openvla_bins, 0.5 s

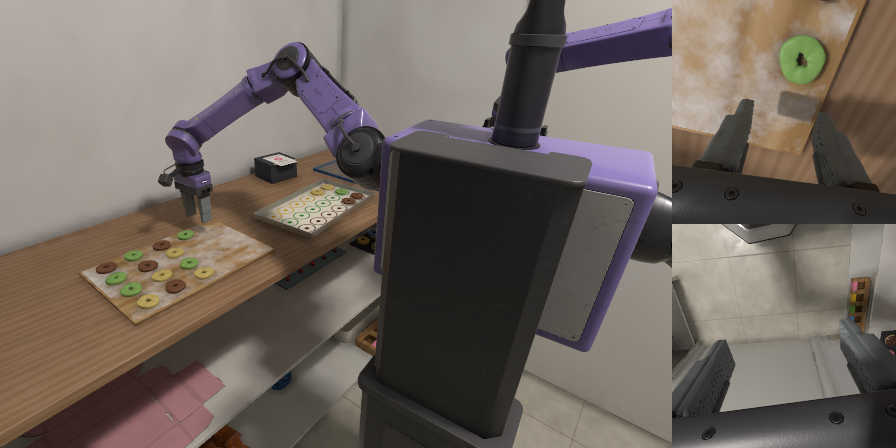R 379 -140 863, -2 89 46, -82 -27 50, 94. L -376 -26 1066, -1 88 47, -83 -27 49, 53. Base. Camera 534, 2 -89 -46

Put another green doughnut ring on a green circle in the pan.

128 128 128 128 128 128 255 115 134 118 128 128 128 144 128 128 128
